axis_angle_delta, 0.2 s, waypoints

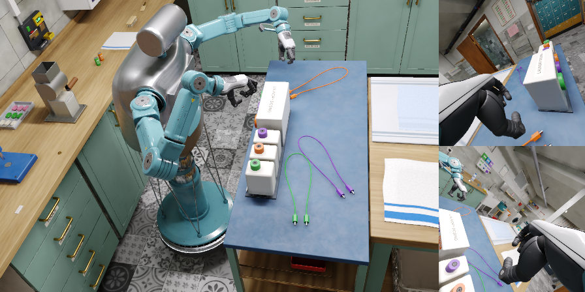R 450 -221 1271, 29 19 -94, 77 54 35, 17, tips 17 24 106, 17 68 108, 6 44 75. L 510 283 1068, -2 -29 -96, -62 75 -22, 19, tips 17 -23 107, 17 -69 108, 6 -44 74. Base. Camera 750 -1301 2158, -27 67 -69, 96 23 -15

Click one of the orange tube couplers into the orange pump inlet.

right position: 0.0 0.1 0.1; rotation: 0.69 -0.06 -0.72 0.7; gripper: 1.7; thumb: 0.0 -0.1 0.0; index: 0.0 -0.1 0.0; middle: 0.0 0.0 0.0
left position: 1.0 0.2 -4.0; rotation: -0.06 0.99 0.15 3.4; gripper: 1.8; thumb: 0.0 0.3 0.0; index: 0.0 0.2 0.1; middle: 0.0 0.0 0.0
base: 0.0 0.0 0.0
